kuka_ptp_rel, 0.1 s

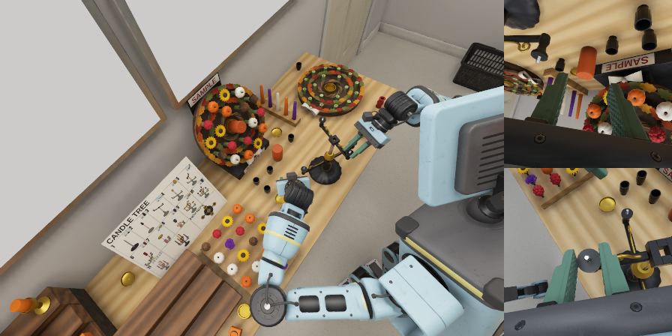R joints 104 25 -59 107 -88 73 -7, 464 39 292, 5 70 -71, 100 -8 0, 25. L joints 107 67 -76 124 -112 63 36, 532 253 203, 58 -27 -77, 42 91 0, 45. Torso joints 416. Base. Camera 200 515 1113, 44 -16 -88, -53 -84 -11

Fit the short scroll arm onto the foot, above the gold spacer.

R: PTP_REL {A1 -0.54, A2 0.21, A3 -0.26, A4 0.34, A5 -0.43, A6 -0.37, A7 -0.10}
R: GRIP(0.4)
